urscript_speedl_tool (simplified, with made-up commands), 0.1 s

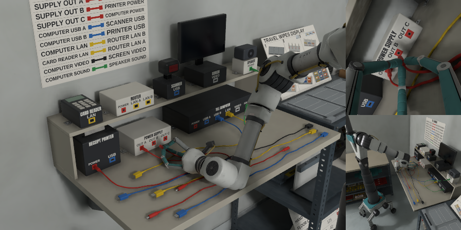R -30 742 1293, -57 19 80, 12 98 -15, 3, tips 0 -8 199, 9 3 201, -7 1 200. Base. Camera 1621, 0 42 91, 100 1 0

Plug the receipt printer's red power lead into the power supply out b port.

speedl(in_tool([0.000, 0.004, -0.004, 0.00, 0.00, 0.00]), a=5)
rq_move(255)
set_thumb([0.000, 0.000, 0.000])
set_index([0.000, 0.000, 0.000])
set_middle([0.000, 0.000, 0.000])
set_base([0.000, 0.000, 0.00])
